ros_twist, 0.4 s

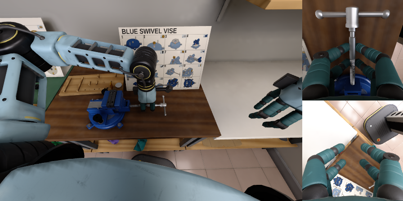R 318 -293 180, 0 0 -100, -81 58 0, 29, tips 19 -23 131, 19 23 131, -19 22 131, -19 -22 131. L 352 69 65, 3 -2 -100, -98 -20 -2, 6, tips 19 11 131, 19 -11 131, -19 -11 130, -19 11 130. Base. Camera 123 12 455, 55 11 -83, 19 -98 0

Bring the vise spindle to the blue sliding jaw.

right_twist: {linear: {x: 0.000, y: 0.000, z: 0.000}, angular: {x: 0.00, y: 0.00, z: 0.00}}
right_gripper: {position: 0.029}
right_thumb: {thumb_x: 0.000, thumb_y: 0.000, thumb_z: 0.000}
right_index: {index_x: 0.000, index_y: 0.000, index_z: 0.000}
right_middle: {middle_x: 0.000, middle_y: 0.000, middle_z: 0.000}
right_ring: {ring_x: 0.000, ring_y: 0.000, ring_z: 0.000}
left_twist: {linear: {x: -0.019, y: 0.089, z: 0.000}, angular: {x: 0.01, y: 0.00, z: 0.00}}
left_gripper: {position: 0.000}
left_thumb: {thumb_x: 0.000, thumb_y: 0.000, thumb_z: 0.000}
left_index: {index_x: 0.000, index_y: 0.000, index_z: 0.000}
left_middle: {middle_x: 0.000, middle_y: 0.000, middle_z: 0.000}
left_ring: {ring_x: 0.000, ring_y: 0.003, ring_z: 0.003}
cmd_vel: {linear: {x: 0.000, y: 0.000}, angular: {z: 0.000}}
